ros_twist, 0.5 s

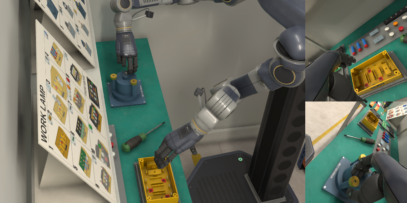R 445 -256 883, 0 0 -100, 6 100 0, 30, tips 15 25 124, 23 70 126, 6 69 125, -10 40 66, -21 39 59. L 426 246 940, 0 0 -100, -100 0 0, 96, tips 15 12 123, 21 -106 124, 4 -106 125, -13 -107 122, -28 -104 102. Base. Camera 793 1168 2146, -21 -68 -70, -96 27 3

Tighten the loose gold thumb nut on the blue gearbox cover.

right_twist: {linear: {x: 0.000, y: 0.002, z: 0.002}, angular: {x: 0.00, y: 0.00, z: 0.44}}
right_gripper: {position: 0.030}
right_thumb: {thumb_x: 0.000, thumb_y: 0.000, thumb_z: 0.000}
right_index: {index_x: 0.000, index_y: 0.000, index_z: 0.000}
right_middle: {middle_x: 0.002, middle_y: -0.005, middle_z: 0.000}
right_ring: {ring_x: 0.000, ring_y: 0.000, ring_z: 0.000}
right_little: {little_x: 0.000, little_y: 0.000, little_z: 0.000}
left_twist: {linear: {x: -0.001, y: 0.001, z: 0.000}, angular: {x: 0.00, y: 0.00, z: 0.00}}
left_gripper: {position: 0.096}
left_thumb: {thumb_x: 0.000, thumb_y: 0.000, thumb_z: 0.000}
left_index: {index_x: 0.000, index_y: 0.000, index_z: 0.000}
left_middle: {middle_x: 0.000, middle_y: 0.000, middle_z: 0.000}
left_ring: {ring_x: 0.000, ring_y: 0.000, ring_z: 0.000}
left_little: {little_x: 0.000, little_y: 0.000, little_z: 0.000}
cmd_vel: {linear: {x: 0.000, y: 0.000}, angular: {z: 0.002}}
